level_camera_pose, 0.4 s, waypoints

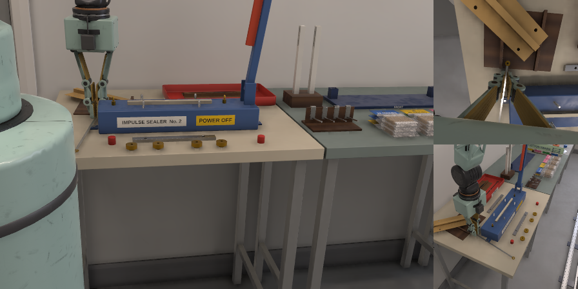R -304 383 1228, 0 100 2, 100 0 4, 4. Base. Camera 408, 2 36 93, 100 -4 0
R424596557500600502600500504004 B500500500

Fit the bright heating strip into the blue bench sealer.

R427574557500600500600500497000
